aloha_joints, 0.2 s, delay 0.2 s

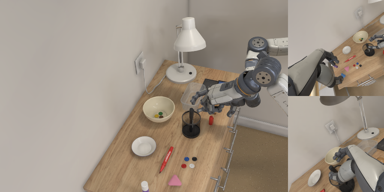R joints 87 -12 -103 89 -163 93 -1, 493 195 1038, 67 63 -40, 69 -72 1, 39, tips 15 19 124, 24 74 125, 6 73 125, -10 40 66, -22 40 60. L joints 6 108 37 88 106 -95 9, 359 401 1257, 0 0 -100, -100 0 0, 41, tips 15 -19 124, 24 -74 125, 6 -75 125, -10 -40 66, -21 -40 59. Torso joints 577. Camera 251 1046 1942, 36 -63 -69, -90 -42 -10
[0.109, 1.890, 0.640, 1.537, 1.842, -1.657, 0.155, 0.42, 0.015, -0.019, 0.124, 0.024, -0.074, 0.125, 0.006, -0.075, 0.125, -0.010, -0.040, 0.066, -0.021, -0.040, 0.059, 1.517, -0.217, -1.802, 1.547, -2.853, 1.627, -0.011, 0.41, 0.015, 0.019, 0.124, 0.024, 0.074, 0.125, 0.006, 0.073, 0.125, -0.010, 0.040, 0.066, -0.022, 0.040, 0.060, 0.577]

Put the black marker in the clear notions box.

[0.111, 1.887, 0.639, 1.539, 1.840, -1.657, 0.156, 0.42, 0.015, -0.020, 0.124, 0.024, -0.074, 0.125, 0.006, -0.075, 0.125, -0.010, -0.040, 0.066, -0.021, -0.040, 0.059, 1.472, -0.269, -1.845, 1.422, -2.879, 1.560, -0.004, 0.30, 0.015, 0.025, 0.124, 0.024, 0.069, 0.125, 0.006, 0.069, 0.125, -0.010, 0.040, 0.066, -0.021, 0.040, 0.060, 0.577]
